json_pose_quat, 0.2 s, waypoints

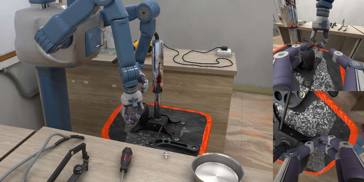R 445 -180 721, 3 12 -99, -82 -57 -9, 0, tips 0 -8 144, 12 12 146, -12 7 146. L 398 -24 796, 31 -94 -14, -95 -31 0, 50, tips 0 34 145, 12 -33 147, -12 -33 147. Camera 831 -1193 1364, -31 85 -42, 94 34 -2
{"right": {"position": [0.445, -0.180, 0.721], "rotation": [0.059, -0.886, 0.460, 0.013], "gripper": 0.000, "thumb": [0.000, -0.008, 0.144], "index": [0.012, 0.012, 0.146], "middle": [-0.012, 0.007, 0.146]}, "left": {"position": [0.398, -0.024, 0.796], "rotation": [0.385, 0.611, -0.444, 0.530], "gripper": 0.050, "thumb": [0.000, 0.034, 0.145], "index": [0.012, -0.033, 0.147], "middle": [-0.012, -0.033, 0.147]}}

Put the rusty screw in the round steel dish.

{"right": {"position": [0.456, -0.203, 0.743], "rotation": [0.068, -0.898, 0.435, -0.004], "thumb": [0.000, -0.007, 0.144], "index": [0.012, 0.009, 0.145], "middle": [-0.012, 0.005, 0.145]}, "left": {"rotation": [0.384, 0.611, -0.444, 0.530]}}
